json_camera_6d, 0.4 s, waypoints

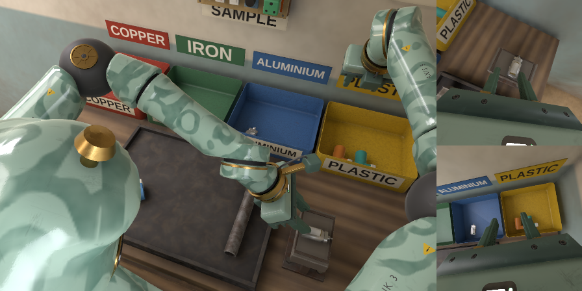R 316 -138 716, 16 19 97, 96 22 -20, 48. L 170 144 648, 61 57 56, -14 76 -63, 38. Base. Camera 711, 0 -65 -76
{"right": {"position": [0.316, -0.138, 0.716], "rotation": [0.251, -0.957, 0.143, 0.955, 0.221, -0.197], "gripper": 0.048}, "left": {"position": [0.170, 0.144, 0.648], "rotation": [0.783, -0.307, -0.541, -0.135, 0.765, -0.630], "gripper": 0.038}, "base": [0.000, 0.000, 0.000]}

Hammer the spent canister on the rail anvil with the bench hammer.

{"right": {"position": [0.317, -0.138, 0.717], "rotation": [0.257, -0.955, 0.148, 0.955, 0.226, -0.194], "gripper": 0.048}, "left": {"position": [0.145, 0.127, 0.675], "rotation": [0.727, -0.511, -0.459, 0.128, 0.758, -0.640], "gripper": 0.038}, "base": [0.000, 0.000, 0.000]}
